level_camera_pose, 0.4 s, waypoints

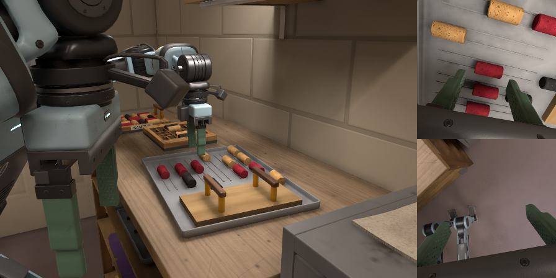R -115 176 299, 0 100 0, 3 0 -100, 110. L -37 297 885, 0 100 -1, 37 -1 -93, 60. Base. Camera 369, -1 30 95, 100 2 0
R471544325500600500503500400110 L491574471500600499537499407060 B500500500

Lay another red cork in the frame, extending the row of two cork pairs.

L491576470500600499537499407060
